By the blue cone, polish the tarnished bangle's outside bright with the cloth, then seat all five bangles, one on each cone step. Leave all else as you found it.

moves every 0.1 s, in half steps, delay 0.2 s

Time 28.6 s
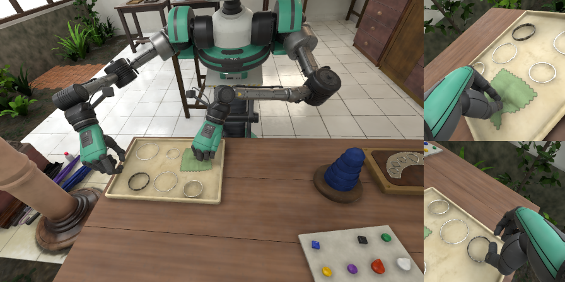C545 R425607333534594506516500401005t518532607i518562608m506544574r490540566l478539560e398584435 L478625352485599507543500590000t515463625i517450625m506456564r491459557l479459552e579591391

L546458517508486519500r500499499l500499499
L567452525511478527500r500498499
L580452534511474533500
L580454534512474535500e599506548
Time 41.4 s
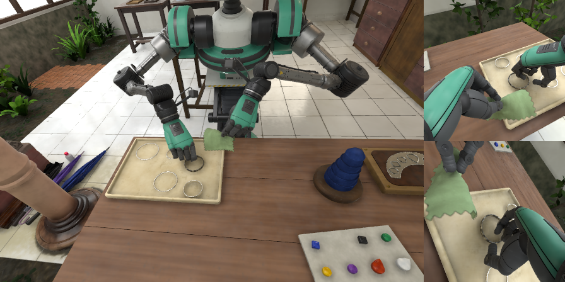C545 R468623355500600500549500413009t518530606i518564607m506543574r490540566l478539560e401594438 L499609361451587509518500598000t515463625i517450625m506455563r490457556l478458551e607593403

R500492500
hold
hold
Rt500500501i500500501
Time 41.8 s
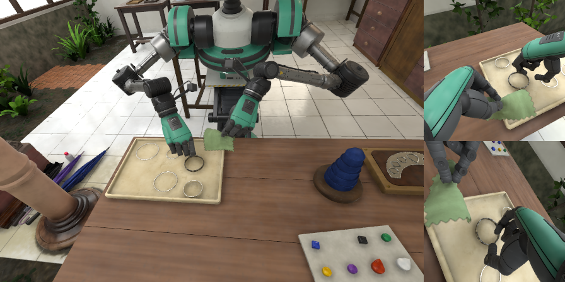C545 R468619355500600500549500413009t518530606i518564607m506543574r490540566l478539560e401593437 L499609361451587509518500598000t515463625i517450625m506455563r490457556l478458551e607593403

Rt500497504i499504506
Rt500486514i497516515
Rt501472518i497531516
Rt500469513i499534508
Rt499474503
Rt497486498i501509498
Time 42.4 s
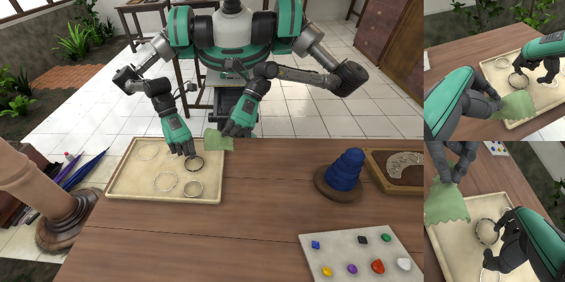C545 R468619355500600500549500413043t518509624i514590625m506543574r490540566l478539560e401593437 L499609361451587509518500598000t515463625i517450625m506455563r490457556l478458551e607593403

Rt497492498
hold
hold
R500496498502504496500t500508501i500490502
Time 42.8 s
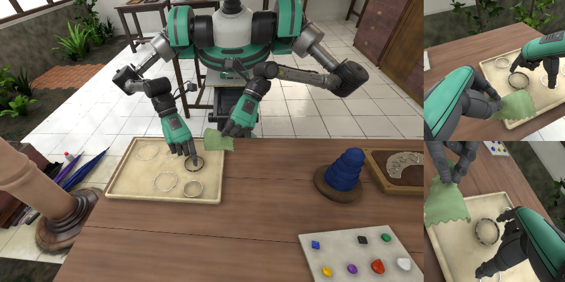C545 R468619355500600500549500413072t515488623i515605623m506543574r490540566l478539560e401593437 L499609361451587509518500598000t515463625i517450625m506455563r490457556l478458551e607593403

R501494494501508492500t500507502i500488503
R501492490504516483500t500516504i500478503m500500498r500501498l501500498
R499492488506524475500t500505500i500498500m500501500r500501500l501500500
R499492488509534467500t500509501i500495500m500500499r500500499l500500499
R499494488510540461500t500517500i500487500m500500497r500500498l500501498
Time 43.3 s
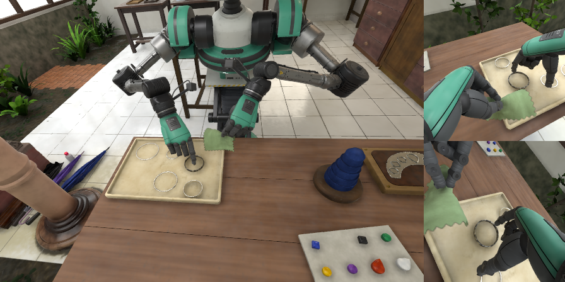C545 R469618354509600502542498409051t515499626i515587627m506543573r490540565l479539559e401594438 L499609361451586509518500598000t515463625i517450625m506455563r490457556l478458551e607593403

R497498486510542459500t500496499i500505499m500500501r500500501l500500501
R497504488508538461500t500492498e492510523
R499508490507530469500
R499512492506522477500
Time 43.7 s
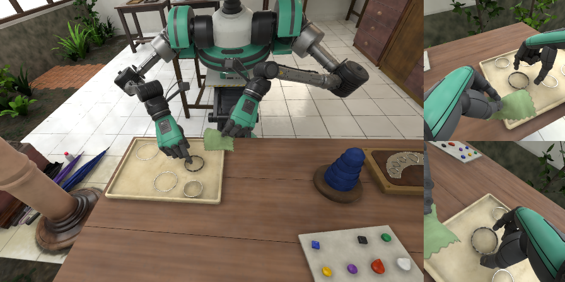C545 R469617351540592502511498401050t515502625i515591626m506543574r491540565l479539559e401597442 L499609361451586509518500598000t515463625i517450625m506455563r490457556l478458551e607593403

R501512492503514488500
R502512496501508494500
hold
R500502500
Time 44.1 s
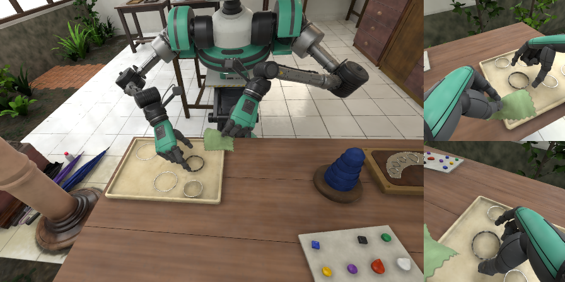C545 R470619349550587500500500400056t515499624i515595625m506544574r491540566l479539560e401598444 L499609361451587509518500598000t515463625i517450625m506455563r490457556l478458551e607593403

R500500500
hold
R500502500
R498508498
R497514494
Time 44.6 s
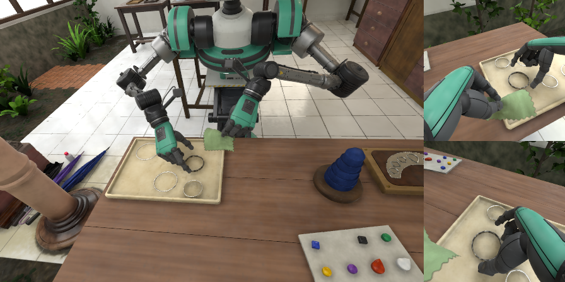C545 R470620349550586500499500400056t515499624i515595625m506544574r491540566l479539560e401599444 L499609361451587509518500598000t515463625i517450625m506455563r490457556l478458551e607593403

R498516496
R500514498
R500510500
hold
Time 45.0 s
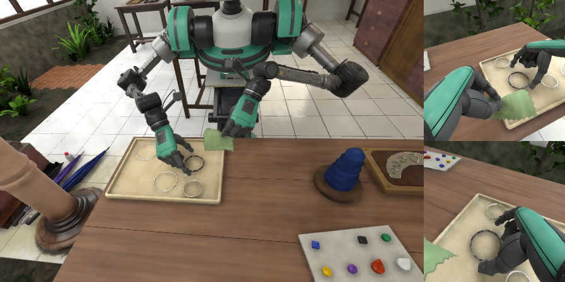C545 R469623348550586500499500400056t515499624i515595625m506544574r491540566l479539560e401600444 L499609361451587509518500598000t515463625i517450625m506455563r490457556l478458551e607593403

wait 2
R500502500
R498504500
R500508500
R500510500
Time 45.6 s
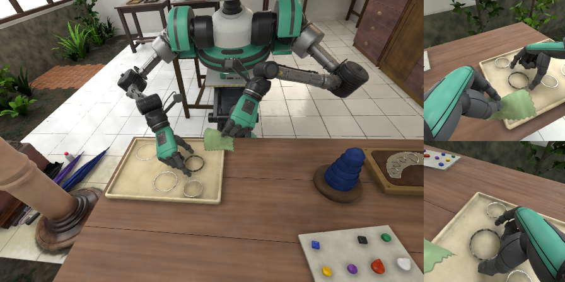C545 R469624348550586500499500400056t515499624i515595625m506544574r491540566l479539560e401600444 L499609361451587509518500598000t515463625i517450625m506455563r490457556l478458551e607593403

R500510502
R500500500
hold
Ri499500500
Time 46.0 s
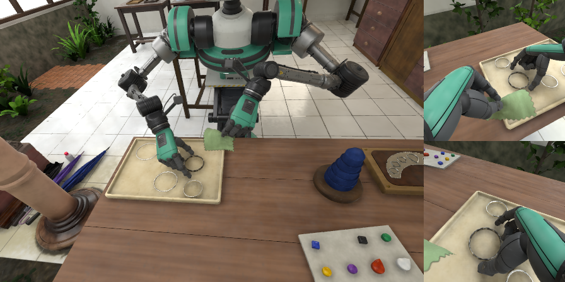C545 R469625348550586500499500400056t516499624i516595625m506544574r491540566l479539560e401600444 L499609361451587509518500598000t515463625i517450625m506455563r490457556l478458551e607593403

R500498502
hold
hold
R500502502t500503500i500498500
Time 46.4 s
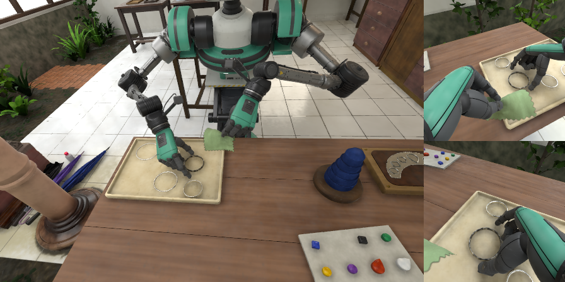C545 R469625348550586500499500400056t515498624i515595625m506544574r491540566l479539560e401600444 L499609361451587509518500598000t515463625i517450625m506455563r490457556l478458551e607593403

R500504502t500508500i500492500
R500506502t500502500i500498500
Rt500509501i501492501m500500499r500500499l500500499
Rt500515501i501487501m500500497r500500497l500500497
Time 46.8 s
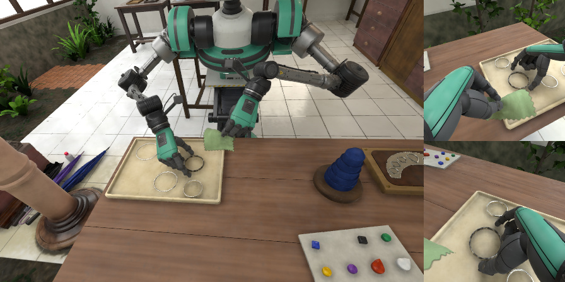C545 R469625348550586499499500400051t516501624i515592625m506544574r491540566l479539560e401600445 L499609361451587509518500598000t515463625i517450625m506455563r490457556l478458551e607593403

Rt500518500i501483500l501500497
Rm500500497r500500497
Rt499513499i500488499m500500497r499500497l501501497
Rt498514499i500487499m500500497
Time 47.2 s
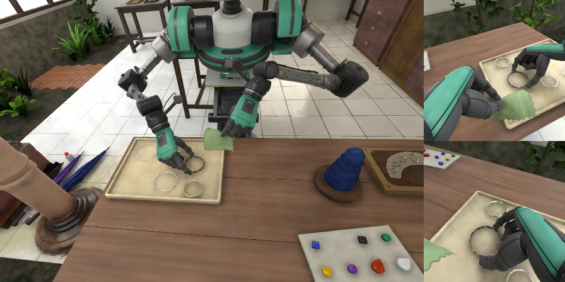C545 R469625348550586499499500400040t517510625i516584626m506544570r490540562l479539556e401600445 L499609361451586509518500598000t515463625i517450625m506455563r490457556l478458551e607593403

Ri500486499m500500497r500500497l500500498
Rm500500497r500501497l500500498
hold
Rt498512499i500488499m500500497r500501497l500501498 L498500496
Ri500489499m500500497 L490504485500502500500
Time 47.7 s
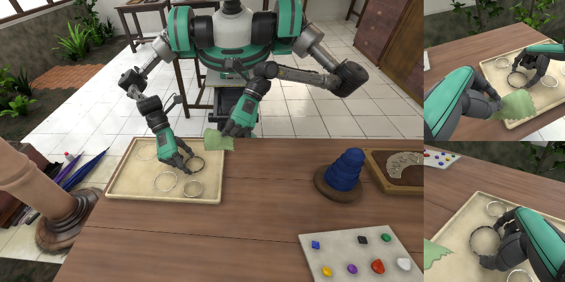C545 R469625348551586499499500400039t517510625i516584626m506544566r490541559l479540553e401600445 L499609361451586509518500598000t515463625i517450625m506455563r490457556l478458551e607593403

Rt498511499r500501498 L481510470500506500500
Rt499510499i501490499m500501498l500501499 L469516451500510500500
Rt498508499i500491500r499501499 L459522436500512500500
Rt498507500i500493500r499501499 L455524428500514500500
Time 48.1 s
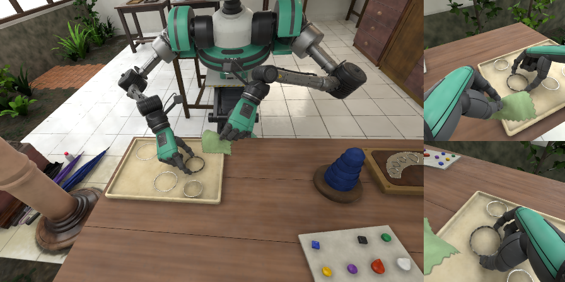C545 R469625348550586499499500400040t517510625i516584625m506544563r490542556l478541551e401600445 L495611354451587512523500597000t515463625i517450625m506455563r490457556l478458551e603594401

R500506500t498505500i500495500m500500501r500501500 L455524428500512500500
Rt498504500i500497500m500500503r500500502l501500501 L461526438498510500500
Rt498503500m500499504r500499503l501499502 L467530453498508500500
Rt498504500i500496500r500499503l501499503 L477536474
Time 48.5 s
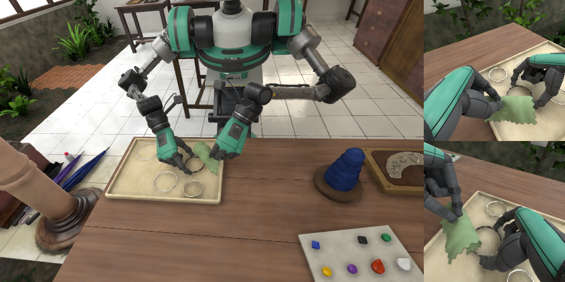C545 R469625348550586499499500400040t517509625i516585625m506545564r490543557l478541551e401600445 L487616342453587516531499595000t515463625i517450625m506455563r490457556l478458551e591594396

Rt498505500i500495500 L485538493498502500500
Rt498506500i500494500 L492534503e498508504
Rm500500499r500500499l500500499 L496524504
L498512500
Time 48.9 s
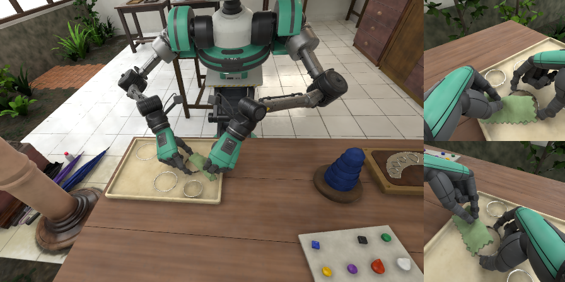C545 R469625348550586499499500400040t517509625i516585625m506544567r490542560l479540554e401600445 L483623339453587517534500594000t515463625i517450625m506455563r490457556l478458551e588596396

Rr500501499
Ri500493500r500501499
Rm500501499l500501499
hold
L498500502
L494500505
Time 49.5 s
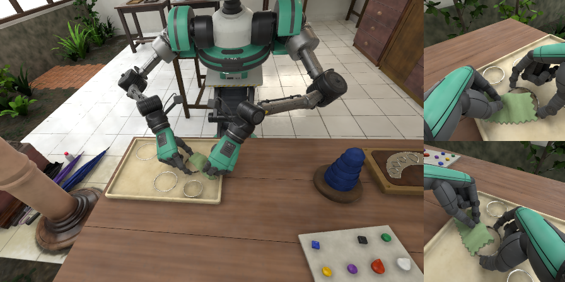C545 R469625348550586499499500400040t517509625i515585625m506545565r490542558l478541552e401600445 L483625339453587516533500594000t515463625i517450625m506455563r490457556l478458551e588596396

Rt497507499 L491500507
Rr500500499 L491500507
L491500507
R500500500500500500500t498506500i500494500 L502500498
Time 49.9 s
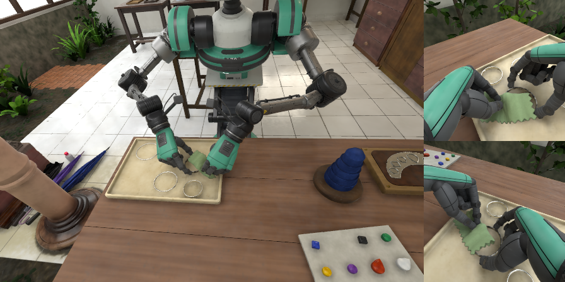C545 R469625348550586499499500400041t516509624i515585625m506545565r490542558l478541552e401600445 L482625340453587516533500594000t515463625i517449625m506455563r490457556l478458551e587597396

Rt499506500r500500501
Rl501500501
Rt500506500m500500501
hold
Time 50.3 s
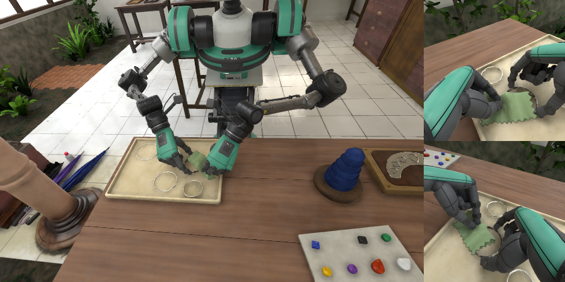C545 R469625348550586499499500400041t515509624i515584625m506545565r490542558l479541553e401600445 L482625340453587516533500594000t514462625i517450625m506455563r490457556l478458551e587597396

hold
Rt500505500i500496500l500499500
Rt500504500i500497500m500499501r500499501l500499501 L507500511500492500500
Rm500499502r500499502 L519500530502476500500
Rt500503500i500498500l500500502 L525500550502460500500
Rm500500502r500500502 L518498562500452500500
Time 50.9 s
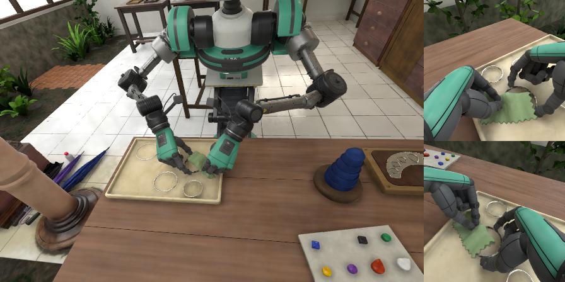C545 R469625348551586499499500400041t515509624i515585625m506544567r490541559l479540554e401600445 L484625342452587513526500596000t514462625i517450625m506455563r490457556l478458551e589598397

Rt500504500i500497500 L504498564500450500500
Rt500505500i500495500 L490498559500454502500
L486500544500466500500
Rm500500499r500500499 L492500521500482500500
